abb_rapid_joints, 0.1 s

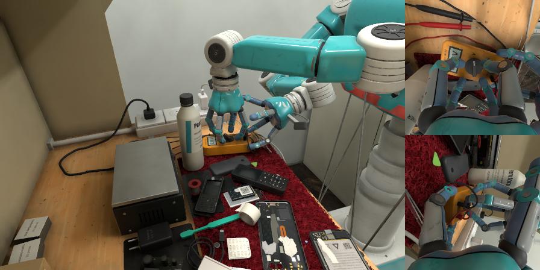R joints 50 16 -61 110 -21 -93 117, 523 -24 66, 95 0 -32, 23 -71 67, 126, tips 0 -45 127, 98 0 106, 0 96 108, -59 0 123. L joints 95 1 -63 32 -101 91 -83, 566 -35 56, 0 0 -100, -66 -75 0, 40, tips 0 27 123, 27 0 123, 0 -27 123, -27 0 123. Torso joints 314. Camera 752 512 411, -18 -83 -52, -96 26 -7
T_ROB_R: MoveAbsJ [50.4,15.7,-61.2,109.5,-21.5,-93.1,117.3], vmax, fine, tool0;
T_ROB_R: g_MoveTo 126.1;
T_ROB_R: Set_thumb [0.0,-44.7,127.3];
T_ROB_R: Set_index [98.4,0.0,106.3];
T_ROB_R: Set_middle [0.0,95.7,108.2];
T_ROB_R: Set_ring [-58.8,0.0,123.2];
T_ROB_L: MoveAbsJ [95.3,1.3,-63.2,31.5,-101.3,91.3,-83.5], vmax, fine, tool0;
T_ROB_L: g_MoveTo 40.2;
T_ROB_L: Set_thumb [0.0,26.8,123.1];
T_ROB_L: Set_index [26.7,0.0,123.1];
T_ROB_L: Set_middle [0.0,-26.8,122.9];
T_ROB_L: Set_ring [-26.8,0.0,123.1];
Set_torso [314.0];

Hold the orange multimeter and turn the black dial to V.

T_ROB_R: MoveAbsJ [50.2,15.8,-61.2,109.3,-21.4,-92.8,117.6], vmax, fine, tool0;
T_ROB_R: g_MoveTo 111.9;
T_ROB_R: Set_thumb [0.0,-28.7,125.2];
T_ROB_R: Set_index [98.5,0.0,106.2];
T_ROB_R: Set_middle [0.0,98.9,105.0];
T_ROB_R: Set_ring [-32.4,1.0,123.1];
T_ROB_L: MoveAbsJ [95.7,1.8,-63.0,32.3,-101.0,92.0,-83.1], vmax, fine, tool0;
T_ROB_L: g_MoveTo 40.9;
T_ROB_L: Set_thumb [0.0,26.6,123.0];
T_ROB_L: Set_index [26.6,0.0,123.2];
T_ROB_L: Set_middle [0.0,-27.2,123.0];
T_ROB_L: Set_ring [-26.4,0.0,123.1];
